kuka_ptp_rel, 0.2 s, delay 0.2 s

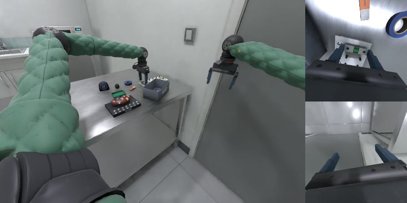R joints 94 8 -79 73 -90 102 -114, 854 157 135, 0 0 -100, 0 100 0, 110. L joints -43 117 30 85 111 -75 -3, 770 685 42, 0 0 -100, 20 98 0, 69. Torso joints 450. Camera 132 63 428, 64 53 -56, 63 -77 0

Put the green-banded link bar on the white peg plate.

L: PTP_REL {A1 -0.06, A2 0.06, A3 0.02, A4 0.05, A5 0.02, A6 0.07, A7 0.10}
L: GRIP(59.3)
